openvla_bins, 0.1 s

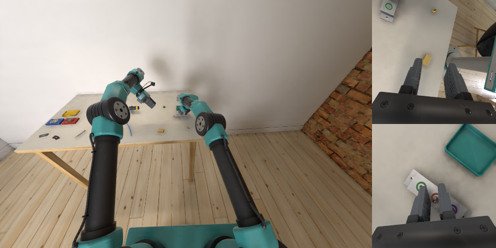R -40 -105 1058, -44 35 83, 64 -52 56, 17. L -228 -132 850, 64 66 39, 17 38 -91, 40. Camera 687, 0 -74 -68

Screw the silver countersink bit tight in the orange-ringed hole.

128 128 128 128 124 124 46 128 128 128 128 128 128 110
